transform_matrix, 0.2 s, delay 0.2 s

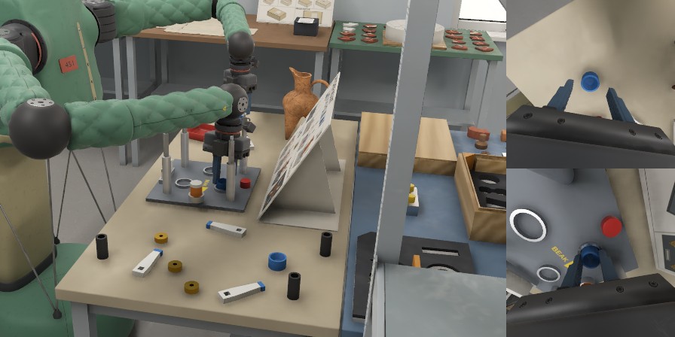R 697 -212 36, -2 -15 -99, 99 -17 0, 31. L 571 282 55, 0 0 -100, 87 -49 0, 62. Camera 1192 -1593 752, -26 87 -42, 95 30 3
right matrix: 0.164 0.986 -0.022 0.697 0.975 -0.165 -0.147 -0.212 -0.149 0.003 -0.989 0.036; gripper: 0.031
left matrix: 0.485 0.874 0.003 0.571 0.874 -0.486 0.002 0.282 0.003 0.001 -1.000 0.055; gripper: 0.062

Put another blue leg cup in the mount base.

right matrix: 0.164 0.986 -0.021 0.697 0.975 -0.165 -0.148 -0.212 -0.149 0.003 -0.989 0.035; gripper: 0.049
left matrix: 0.486 0.874 0.002 0.570 0.874 -0.486 0.002 0.282 0.003 0.001 -1.000 0.026
